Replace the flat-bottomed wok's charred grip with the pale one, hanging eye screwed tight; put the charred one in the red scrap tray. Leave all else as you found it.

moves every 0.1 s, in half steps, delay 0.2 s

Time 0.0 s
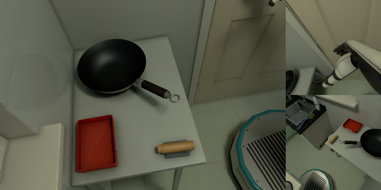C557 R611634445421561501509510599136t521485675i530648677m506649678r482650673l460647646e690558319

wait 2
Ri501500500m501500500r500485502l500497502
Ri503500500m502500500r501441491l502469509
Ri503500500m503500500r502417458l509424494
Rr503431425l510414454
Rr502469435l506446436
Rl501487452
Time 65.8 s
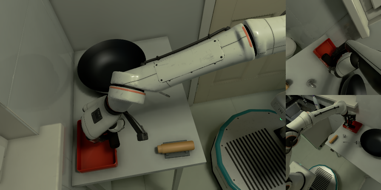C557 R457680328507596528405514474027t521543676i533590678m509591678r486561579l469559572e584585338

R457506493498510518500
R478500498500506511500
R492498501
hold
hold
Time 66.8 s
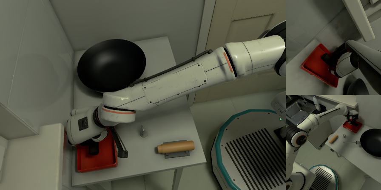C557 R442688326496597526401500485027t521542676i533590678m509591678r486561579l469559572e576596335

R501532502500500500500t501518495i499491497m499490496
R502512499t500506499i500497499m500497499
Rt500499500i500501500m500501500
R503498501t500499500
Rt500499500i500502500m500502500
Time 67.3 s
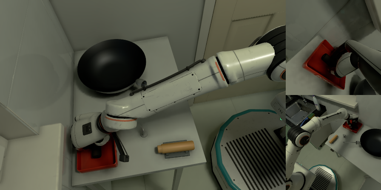C557 R442698327496597526401499486028t521541677i534590678m509591678r486561579l469559572e574601335

Rt500499500i500503500m500502500
Rt500496500i500506500m500505500r500499502l500499502
Rt500495500i500506500l501496504
Rt500497500i500506500r500497508l500499506
Rr500498506l502497506
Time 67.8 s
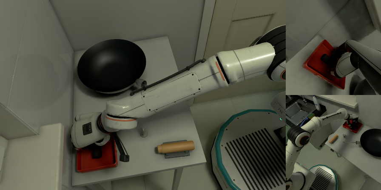C557 R442698327496597526401499485037t521537677i533595678m509596678r486560580l469559573e574601335

Rr500496506l501499507
Rr500498505l501499506
hold
Ri500499501r500500503l500500502
Rr500501502
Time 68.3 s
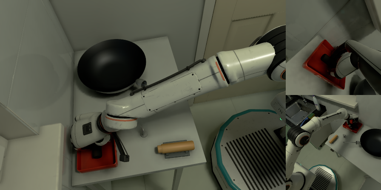C557 R442698327496597526401499485042t521535677i533599678m509598678r486556590l470555583e574601335

R502496499t500498500i500502500m500503500r500501502
R503484501
R503466501
R503438501i501500500
R508424499500504500500t500497500i500501500m500502500
R531440497497520503500
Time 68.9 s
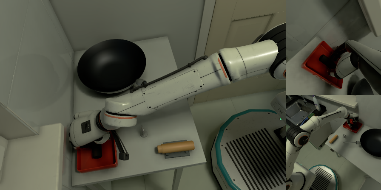C557 R442693327496597526401499485046t521533677i533601678m509601678r486557593l469555584e575599335

R554472495495534504500
R568492493495542504500
R574496493494546502500
R585500493494552502500
R596500494493560503500
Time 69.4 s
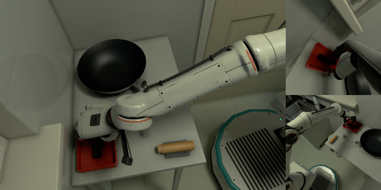C557 R454682326498598522401495512050t521531677i533602678m509602678r486557593l469555584e583587333

R608500491493566505500
R616498490493572505500
R618500489491574504500
R616500490490574502500
R615500493492570501500
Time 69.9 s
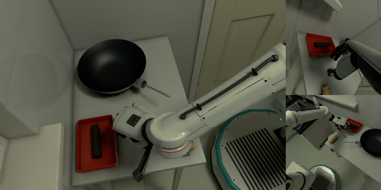C557 R482682322500599511426493567050t521531677i533602678m509602678r486557593l469555584e596576328

R610500492492566501500
R594502494494558500500
R575502495495546498500
R551500498497532497500
R533500498497520497500
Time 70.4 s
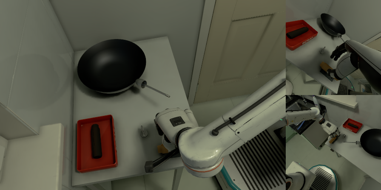C557 R509682319498600502478498598050t521531677i533602678m509602678r486557593l469555584e605570325

R516500498499510496500
R506500500
hold
hold
R503510501
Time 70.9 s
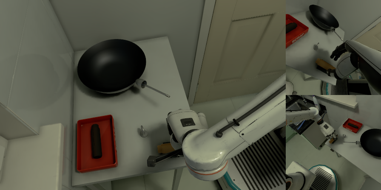C557 R515683318499600500491500600050t521531677i533602678m509602678r486557593l469555584e606569325

R501522504
R501536504
R501542502t501504500i500497500m500496500
R501540502i500498500m500497499
R501536502t501516497i499493498m499492497r500501498l501501498
